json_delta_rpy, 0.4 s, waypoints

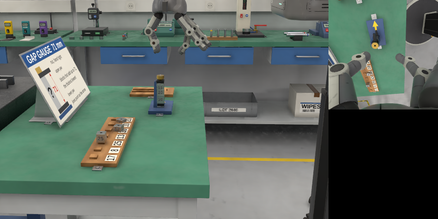R 490 -61 1073, 1 0 -100, -98 21 -1, 60, tips 0 -43 176, 30 125 157, 0 41 178, -30 122 160. Base. Camera 441 1365 1298, 5 -95 -30, -100 -5 -1

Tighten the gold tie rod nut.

{"arm": {"position": {"x": -14.6, "y": -0.1, "z": 20.7}, "rotation": {"roll": -0.1, "pitch": 0.6, "yaw": 11.5}, "grip": 0.40, "thumb": {"thumb_x": 0.0, "thumb_y": -0.4, "thumb_z": 0.0}, "index": {"index_x": 0.0, "index_y": -0.4, "index_z": 0.5}, "middle": {"middle_x": 0.0, "middle_y": 0.5, "middle_z": -0.7}, "ring": {"ring_x": 0.0, "ring_y": 4.6, "ring_z": -4.5}}}
